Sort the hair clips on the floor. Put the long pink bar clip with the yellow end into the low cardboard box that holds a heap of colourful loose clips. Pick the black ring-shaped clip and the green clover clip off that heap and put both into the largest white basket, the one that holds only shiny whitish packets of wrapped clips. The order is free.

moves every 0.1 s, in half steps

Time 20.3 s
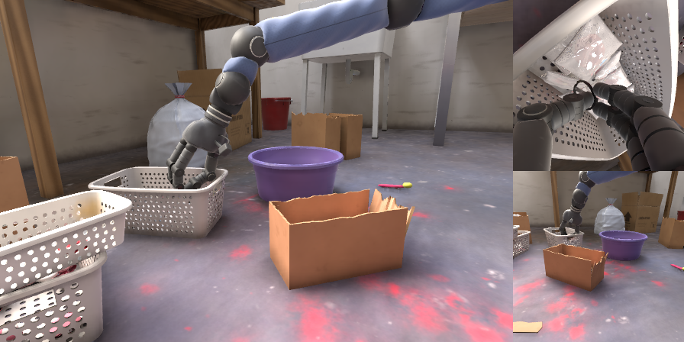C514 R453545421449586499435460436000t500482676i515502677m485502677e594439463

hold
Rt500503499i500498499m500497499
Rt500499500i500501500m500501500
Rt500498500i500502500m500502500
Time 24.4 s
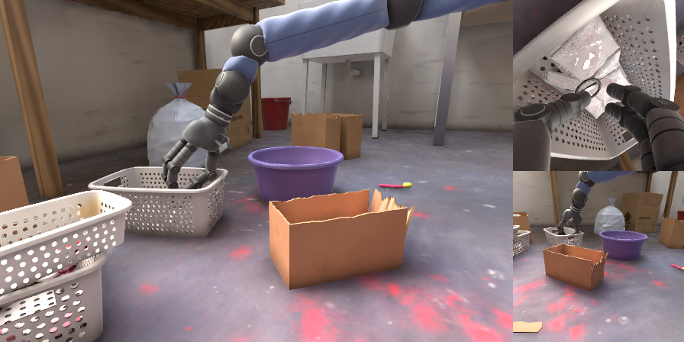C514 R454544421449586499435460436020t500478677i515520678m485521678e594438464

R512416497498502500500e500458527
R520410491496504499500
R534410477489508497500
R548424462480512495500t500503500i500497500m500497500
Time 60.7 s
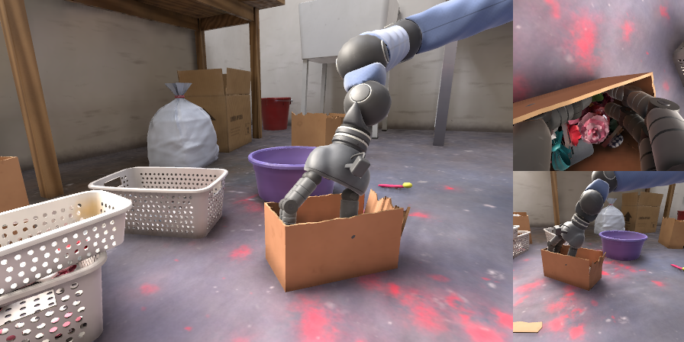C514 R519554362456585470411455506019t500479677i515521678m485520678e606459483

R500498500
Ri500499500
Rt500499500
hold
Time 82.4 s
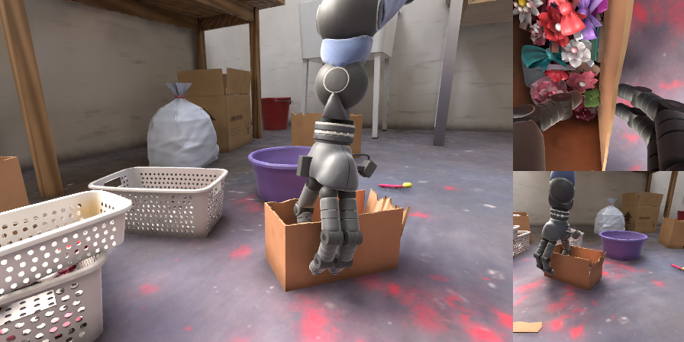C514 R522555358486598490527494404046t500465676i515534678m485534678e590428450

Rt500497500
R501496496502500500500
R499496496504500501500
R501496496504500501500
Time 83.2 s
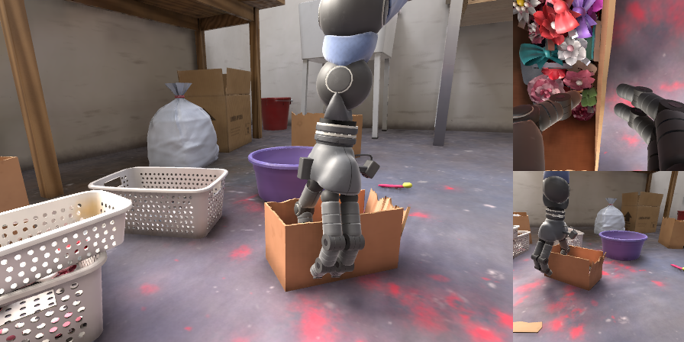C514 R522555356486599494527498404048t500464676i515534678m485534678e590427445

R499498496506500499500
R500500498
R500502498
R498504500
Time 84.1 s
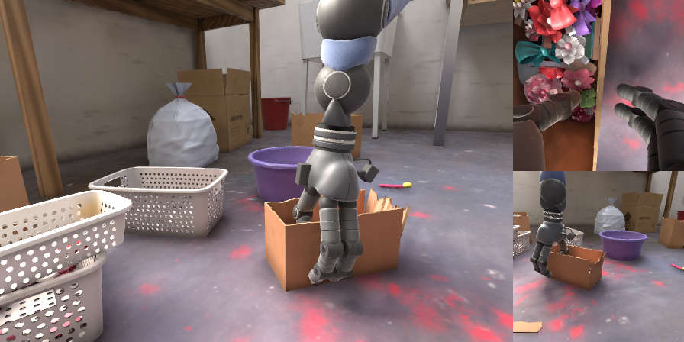C514 R521557356487599496527500404048t500464676i515534678m485534678e589428441

R501498498505500503500t500498500i500502500m500502500
R501504496515502504500
R502506493522502505500t500497500i500503500m500503500
R503508495524502505500
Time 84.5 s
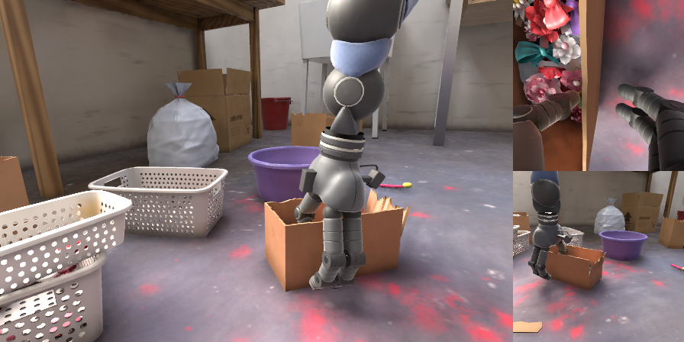C514 R522558355484598508526512404053t500462676i515537678m485536678e589428433

R503506497524502505500t500497500i500503500m500503500
R503508495526502506500
R501506496520502505500i500502500m500502500
R501504498511500503500t500497501
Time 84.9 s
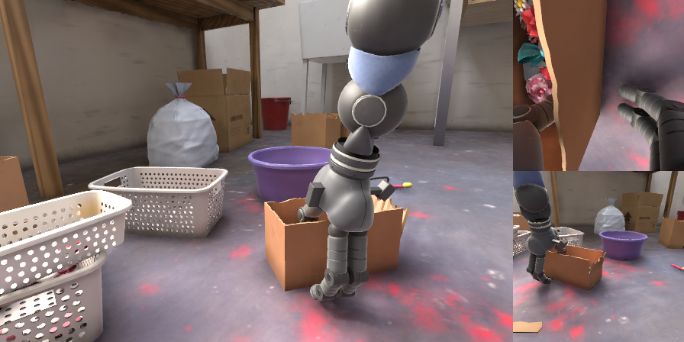C514 R522560355481596523524527407056t500460676i515539678m485539678e590429418

R501502504504500501500
R502504501
R500496500
hold
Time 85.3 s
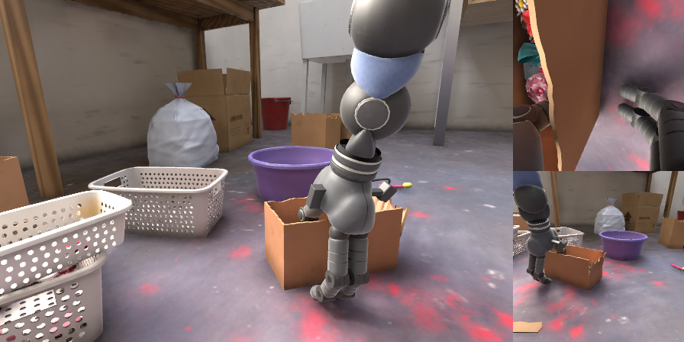C514 R522560355481595524524528407058t500459677i515539678m485539678e590430416

R500498500
hold
hold
hold
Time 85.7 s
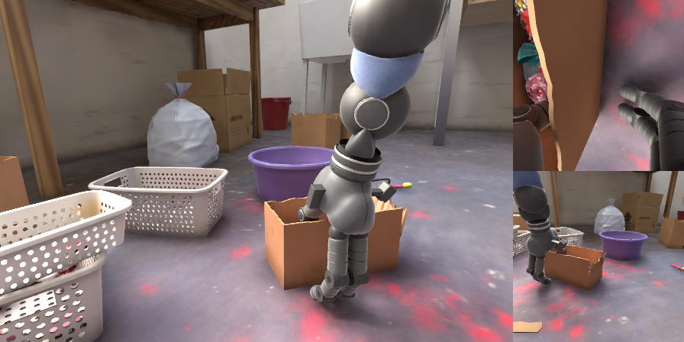C514 R522560355481595524524528407058t500459677i515539678m485539678e590430416

R501488504494498499500t500501500i500499500
R501478506487496499500t500504499i500497499m500497499
R498470507483496498500t500508498i500494499m500495499
R497468505481496496500m500495499
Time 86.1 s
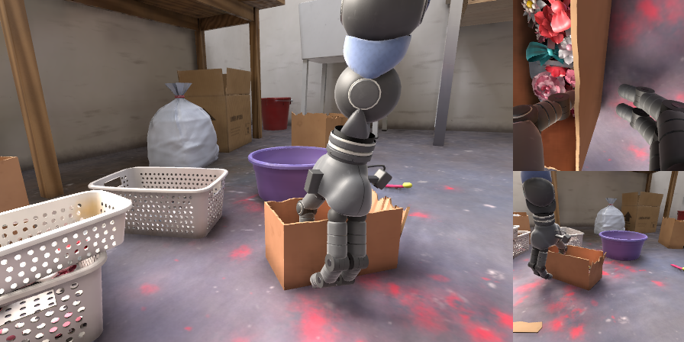C514 R522556356482597514526519405050t500464676i515536677m485536677e589427425

R494466501479494497500t500509498i500493499m500493499
R492468500479494497500t500503501i500496501m500497501
R485472497479494497500t500502502i500497501m500497501
R480480495477494497500t500501502i500497501m500497501
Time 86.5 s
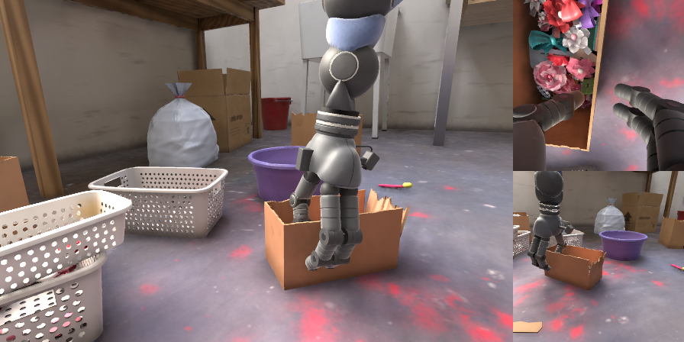C514 R519550355483599498531503405041t500468676i515531678m485532678e589425439

R480486495477496497500t500503500i500495500m500496500
R481492496481496496500t500505500i500495500m500496500
R483498496487496497500t500505500i500495500m500496500
R485504499t500504500i500496500m500496500
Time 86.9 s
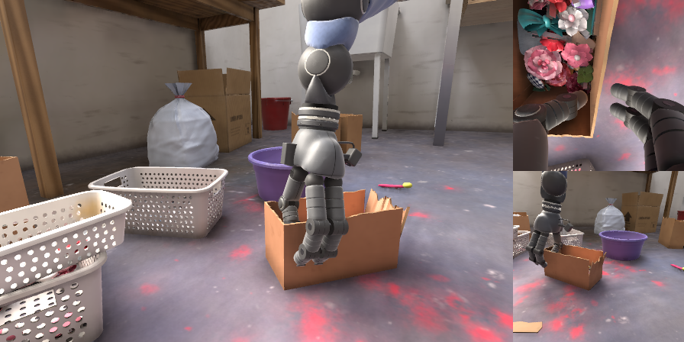C514 R515550354486598486534491406031t500473677i515525678m485527678e590427446

R492506500t500503500m500496500
R496504499m500499500
Rt500505499i500497499m500498500
R500498500t500501500i500499500m500499500
Rt500504499i500496499m500497499
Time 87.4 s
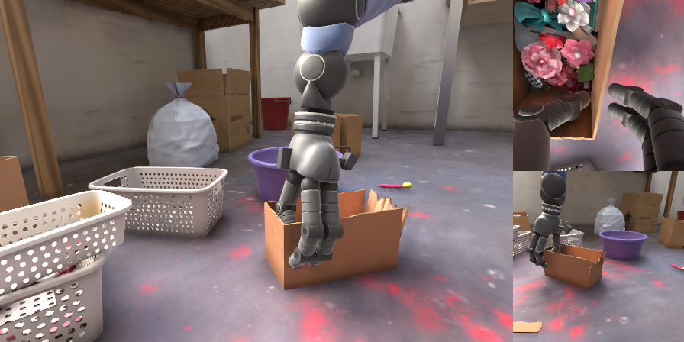C514 R514551354486598485534491406023t500477676i515522678m485524678e590428446

Rt500498500i500501500m500499500
hold
R498500499i500502501m500500501
R497504497t500499501
R497506497
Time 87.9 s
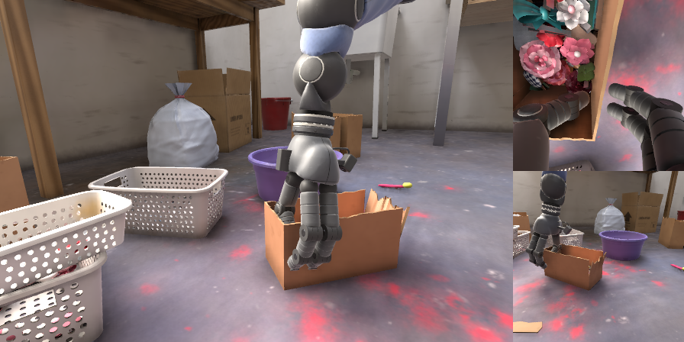C514 R514552353486598485533491406025t500476676i515523678m485523678e590428445

R500506498
R502508500
R500496500
Rt500497501
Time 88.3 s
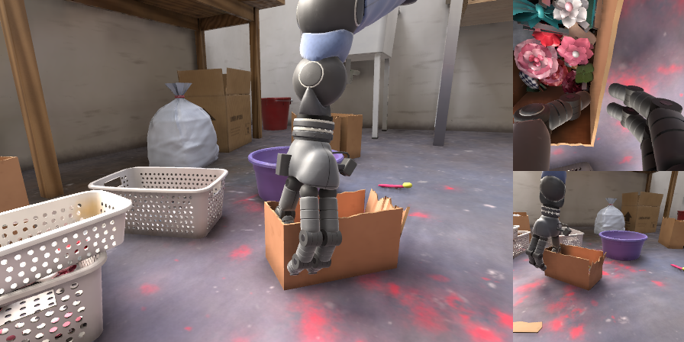C514 R514553353486598486534491406024t500477676i515523678m485523678e590429444

hold
Rt500499500
hold
hold
hold
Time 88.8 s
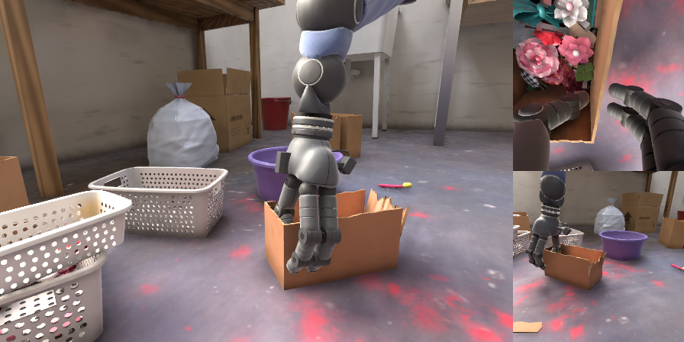C514 R513552353486598485534491406025t500475677i515523678m485523678e590429444

R502498501
R507500502
R509500502
R509500502
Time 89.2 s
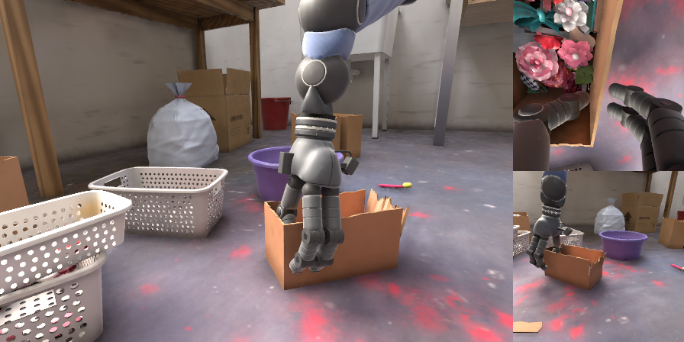C514 R515553353486598485534491406025t500476676i515523678m485523678e590429445

R507496502
R505494503
R505492503
R507490502
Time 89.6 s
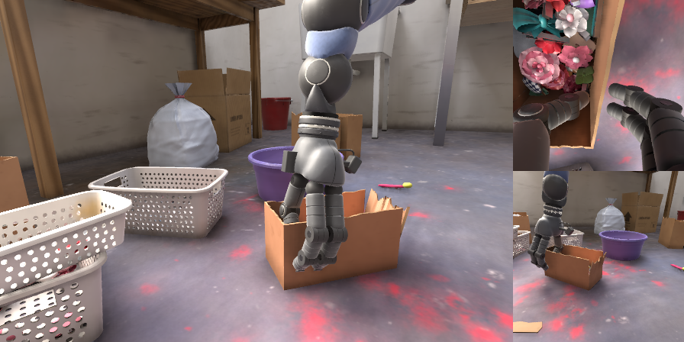C514 R516552354486598486534491406025t500476677i515523678m485523678e590429447

R508490500
R508490500
hold
hold
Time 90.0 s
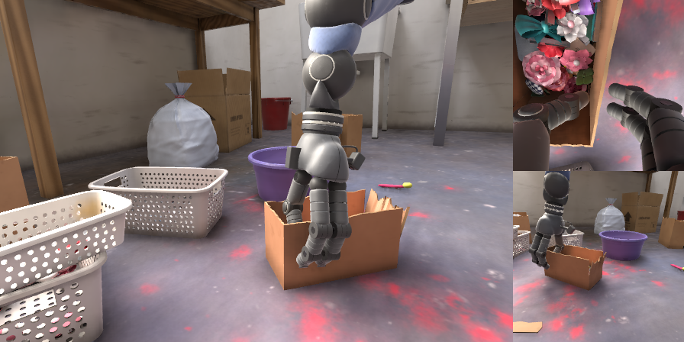C514 R517551354486598485534491406025t500475677i515523678m485523678e590428448

hold
hold
R498498499
R494500499
R491502498
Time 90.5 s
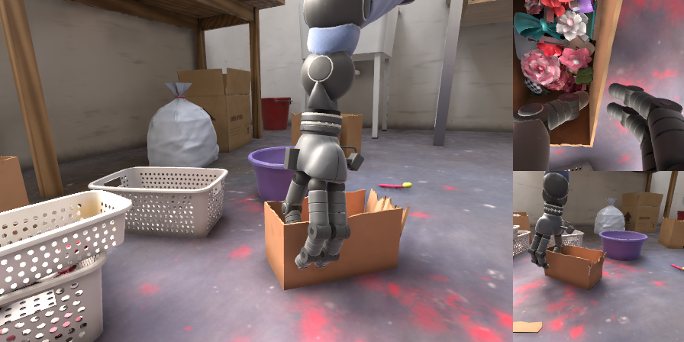C514 R517551354486598485534491406025t500475677i515523678m485523678e590428448

R493504498
R496506499
R500504502
R507500502
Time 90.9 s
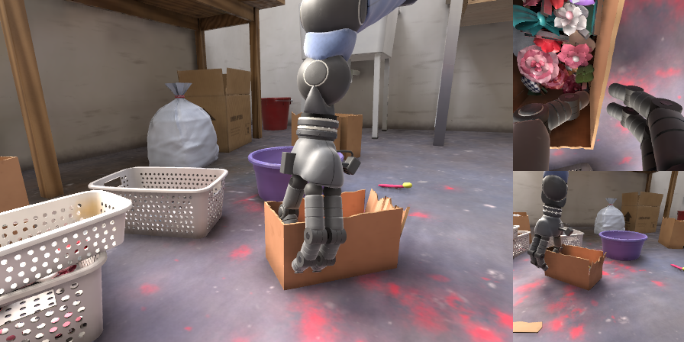C514 R516553354486598485534491406025t500476676i515523678m485523678e590429446

R511498503
R511496503
R511494502
R509492502
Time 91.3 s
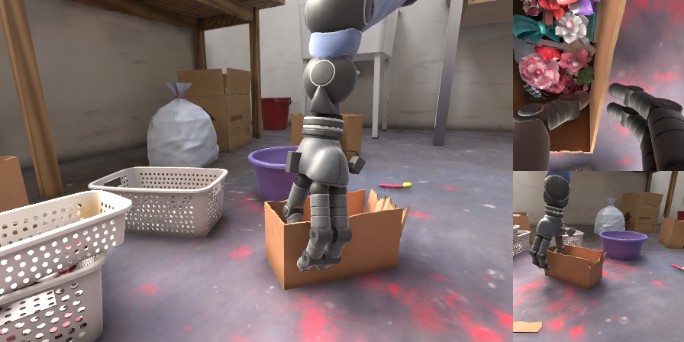C514 R518552354486598486534491406025t500476677i515523678m485523678e590429448

R509492502
R511492502
R511492502
R509492504
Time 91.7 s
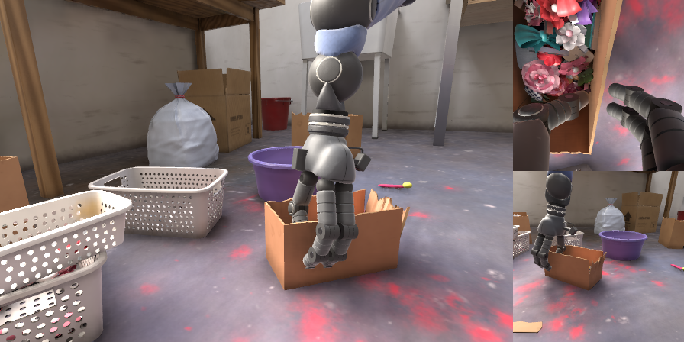C514 R520551355486598485534491406025t500475677i515523678m485523678e590429450

R507492504
hold
hold
hold
R498498500
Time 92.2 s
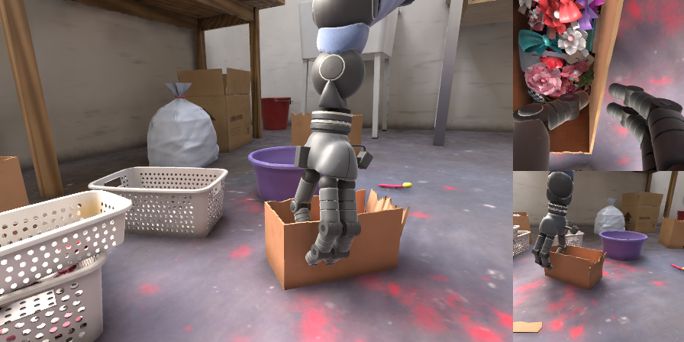C514 R521551355486598485534491406025t500475677i515523678m485523678e591428452

R494502501
R492504502
R494504501
R496506501
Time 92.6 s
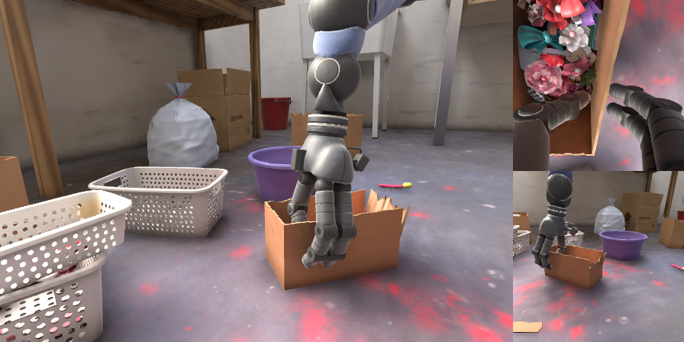C514 R519552356486598485534491406025t500475677i515523678m485523678e590429451

R500508502
R502508501
R502506501
hold
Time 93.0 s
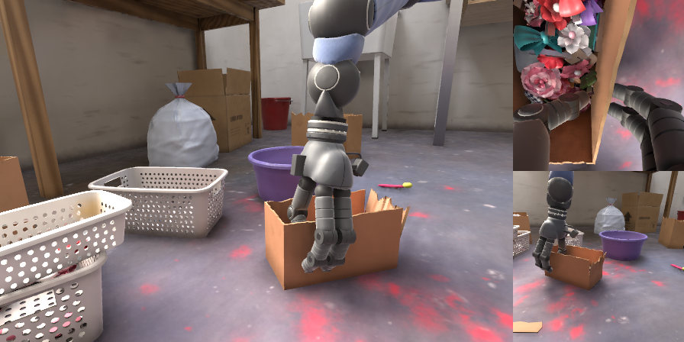C514 R520554356486598485534491406025t500476677i515523678m485523678e591430451

R500500500
hold
hold
hold
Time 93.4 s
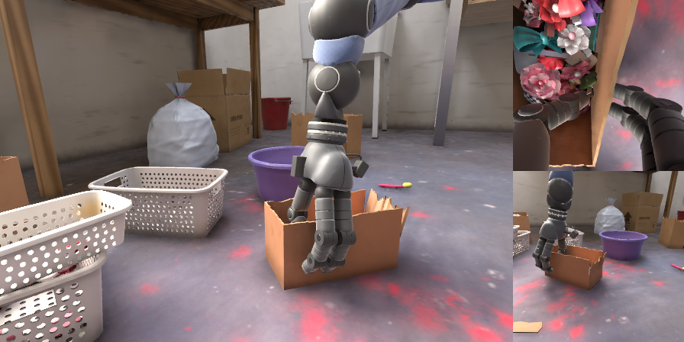C514 R520555356486598486533491406025t500476677i515523678m485523678e591431450

hold
R503498503
R506498507e501498506
R508498508
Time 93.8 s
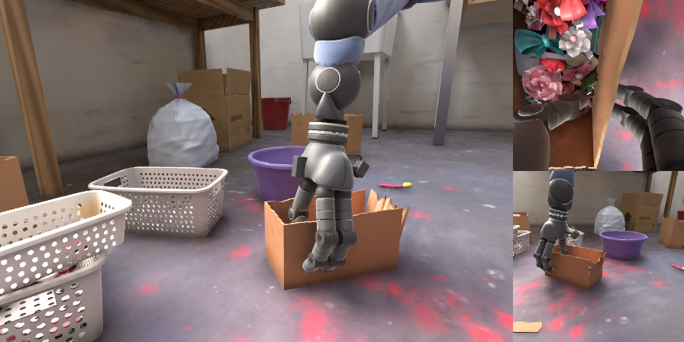C514 R520555357486598485533491406025t500475677i515523678m485523678e591430451

R506496507
hold
R502498500
hold
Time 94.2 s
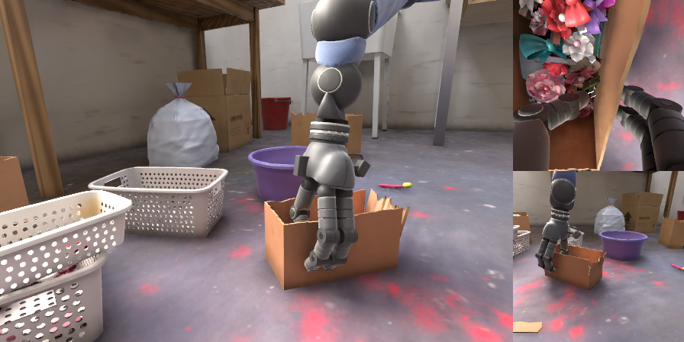C514 R521555358486598485534491406025t500475677i515523678m485523678e591430453

hold
hold
R502496501
R503496503
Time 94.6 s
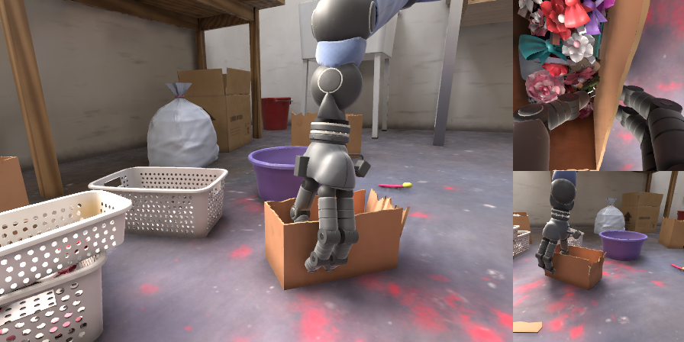C514 R521555358486598485534491406025t500475677i515523678m485523678e591430453

R503498505
R503498503
hold
hold
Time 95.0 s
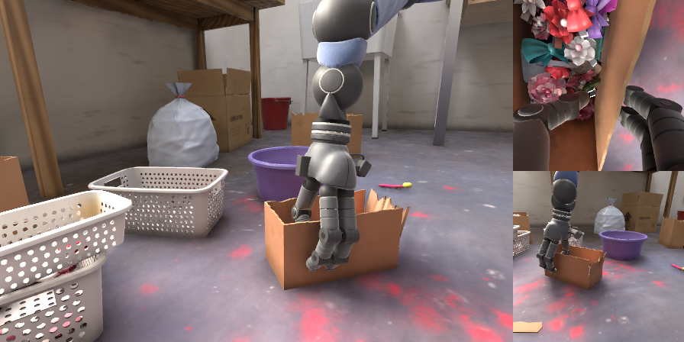C514 R522555358486598485534491406026t500475677i515523678m485523678e591430454

hold
R498494499
R495488497
R495480497
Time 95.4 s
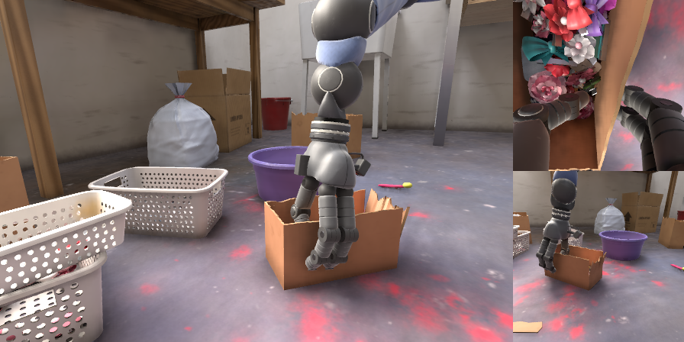C514 R521554358486598485534491406026t500475677i515523678m485523678e591429453

R495474495
R497464495
R499460496
R500472498
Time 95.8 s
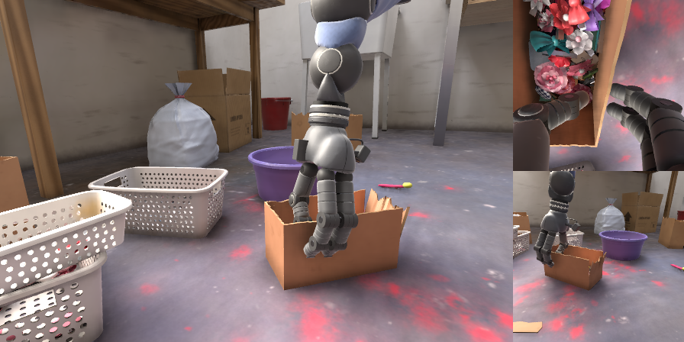C514 R520547357486598485534491406026t500475677i515523678m485523678e591426454

hold
hold
hold
R502470500t500501500i500499500m500499500
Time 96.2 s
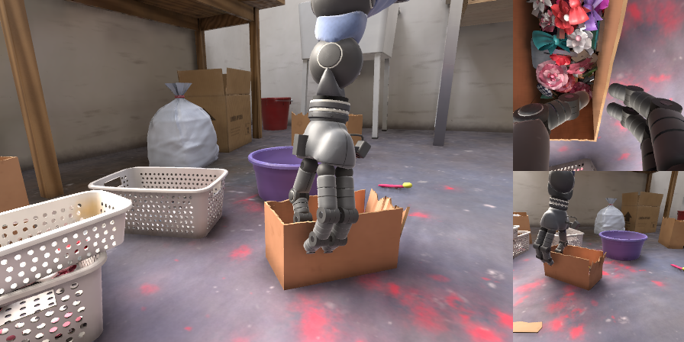C514 R520547357486598485534491406026t500475677i515523678m485523678e591426454

R500444500t500504499i500497499m500497499
R500432502500508500500t500501500i500499500m500499500e497466503
R500438502500516498500t500504499i500497499m500497499
R501456504497524495500t500500501i500499500m500499500
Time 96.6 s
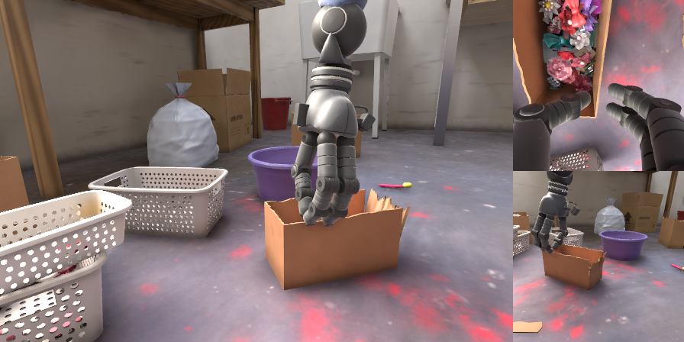C514 R521534357485598486528490404022t500478676i515522678m485522678e591418456

R501480504496530493500
R503492505496534493500t500499500
R503492503497534495500
R501494506497534495500
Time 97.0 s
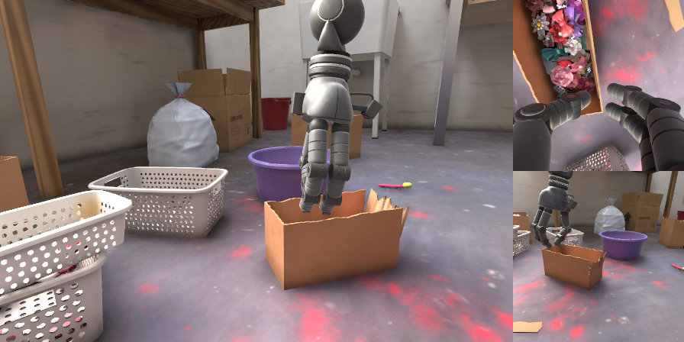C514 R521531359487598486503486401021t500478677i515521678m485521678e591420457

R501496506497534495500
R503498505497534495500e500508500
R503496505497534495500
R501494506497534495500
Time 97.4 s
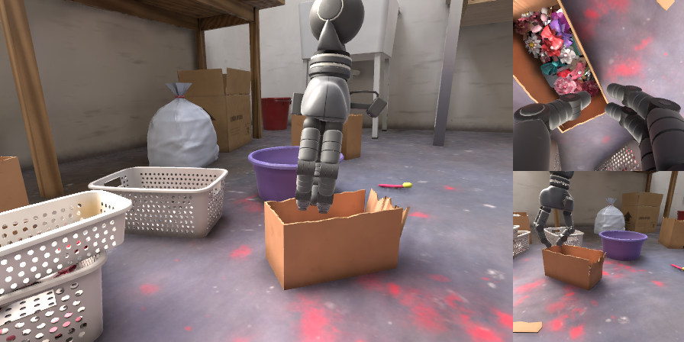C514 R521531360487598487476484404021t500478676i515521678m485521678e591422458

R501498506497534495500
R503498503497534495500
R503498505496534493500
R501496506496534493500
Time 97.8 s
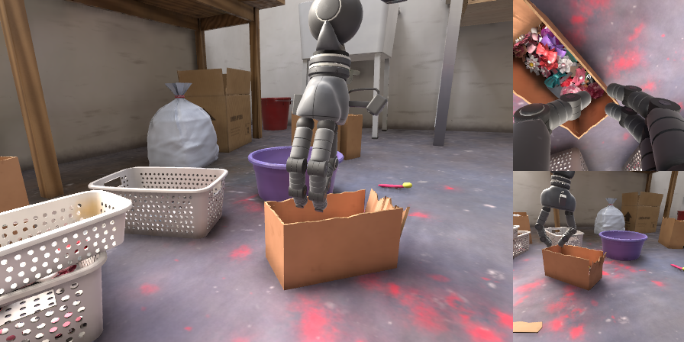C514 R522531361489598487451483415021t500478676i515521678m485521678e592425459

R501498506497534495500
R503496505497534495500
R503496505497534495500
R501498504497534495500
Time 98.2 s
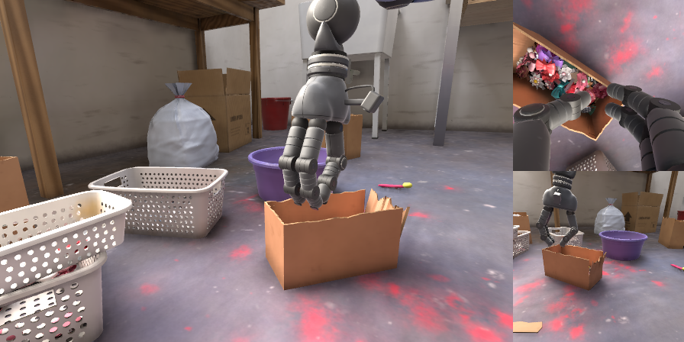C514 R522531362489599487429483431021t500478676i515521678m485521678e592428461

R503498505497534495500e500510500
R503498505497534495500
R501496506497534495500
R501500506497534495500
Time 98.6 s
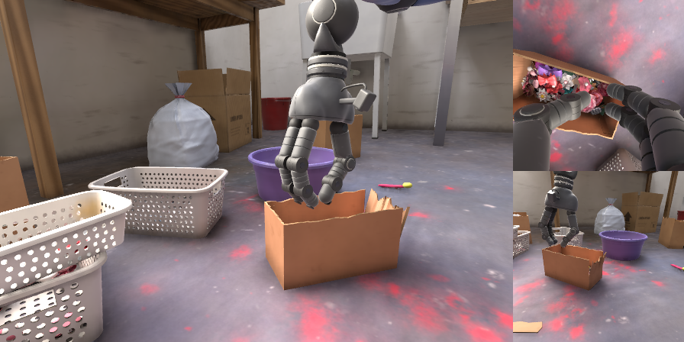C514 R523532364490599487413485453021t500478676i515521678m485521678e593430462

R501498506497534495500
R503500505497534495500
R503502505497534495500
R503504505497534495500
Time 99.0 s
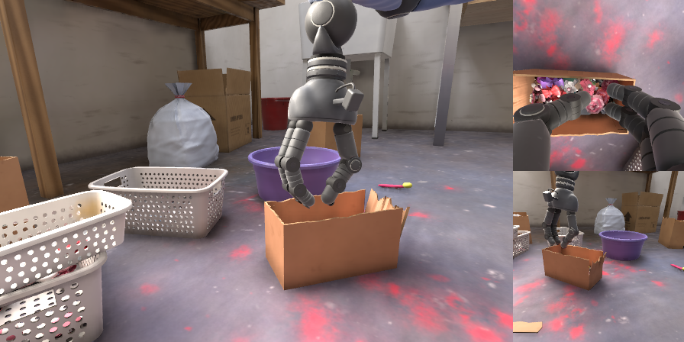C514 R523532365491599486403488478021t500478676i515521678m485521678e593433463

R501506506497532495500e503514503
R501520504497526497500
R502536501498518499500
R502542501
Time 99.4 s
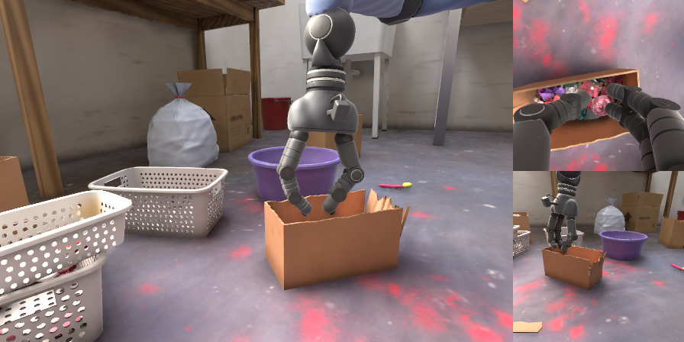C514 R523538366491599486400491499021t500478676i515521678m485521678e594437464

R500538500
R501522498500500500500
R502506500
hold
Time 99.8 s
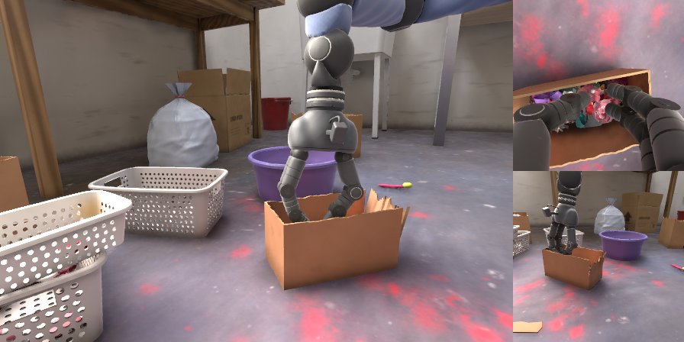C514 R523543366492599486400491500021t500478676i515521678m485521678e594440463

hold
R500512498500500498500m500501500
R500528498500502498500t500502500i500498500m500498500
R501532498t500501500i500499500m500499500
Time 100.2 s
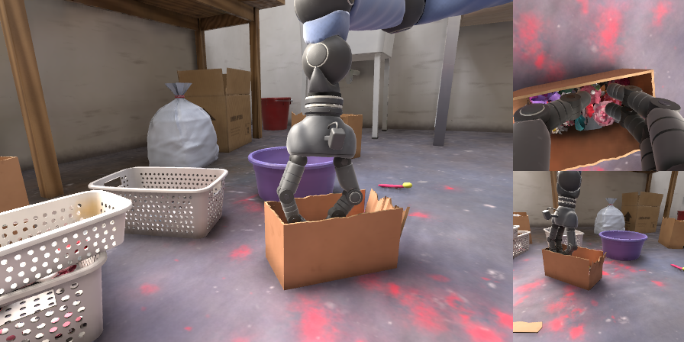C514 R523547365493599485400492500020t500478676i515520678m485521678e595442462

R503528495t500503499i500498499m500498499e499514488
R501522496t500499500i500501500m500501500
R501516498t500500501i500500501m500500501
R502512500t500499501m500500501
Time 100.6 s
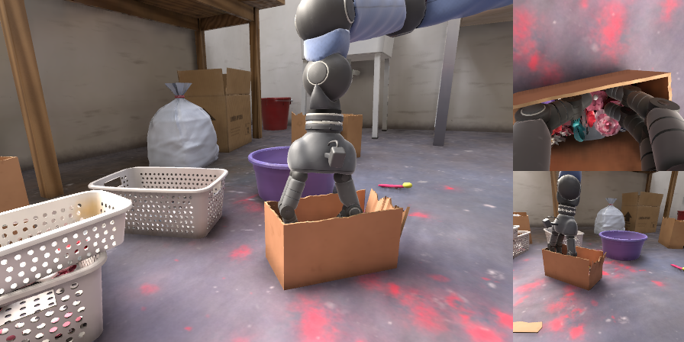C514 R524553365493599485400492500018t500479676i515520678m485520678e595444460

R500508498
R500510500i500499500
R502512500
hold
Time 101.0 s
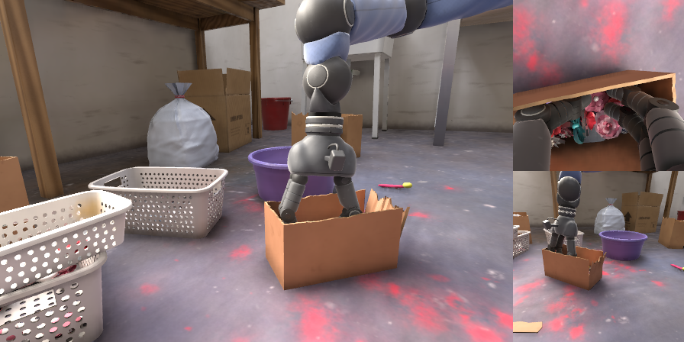C514 R524553365493599485400493500019t500479676i515520678m485519678e595445460

Ri500499499
hold
Rm500501500
Ri500498500
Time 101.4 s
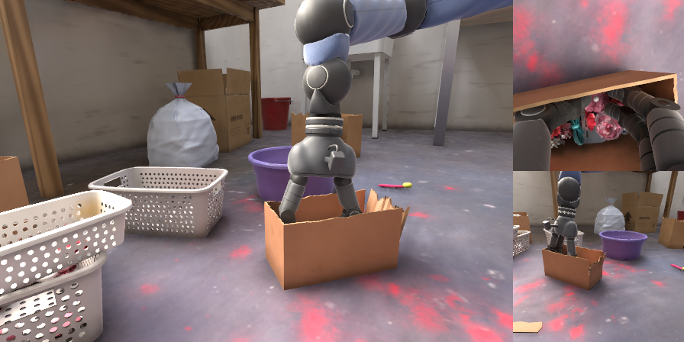C514 R524554365493599485400493501019t500479676i515521678m485519678e595445460

Rt500501501
hold
hold
hold
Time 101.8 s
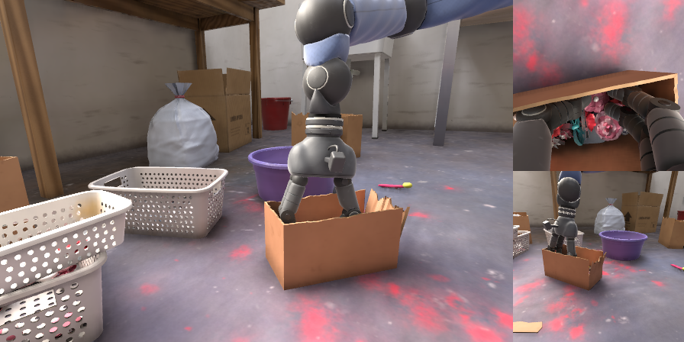C514 R524554365493599485400493501019t500478677i515521678m485520678e595445460

Ri500497500
hold
Rt500502499
hold
